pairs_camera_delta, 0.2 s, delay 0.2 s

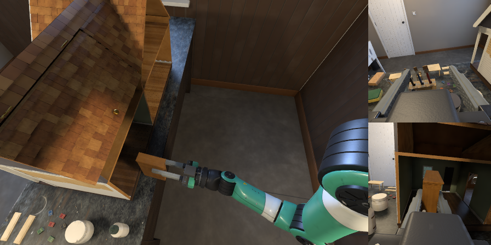R -94 151 627, -97 -21 12, 24 -82 52, 26. L -349 436 342, -93 -6 35, 25 -82 52, 80. Base. Camera 832, 0 -53 -85

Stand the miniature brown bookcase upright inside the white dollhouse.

R: position x=-51 y=-15 z=+55 rotation rx=+0.1 ry=+5.1 rz=+7.2 grip=-26 | L: position x=+0 y=+0 z=+0
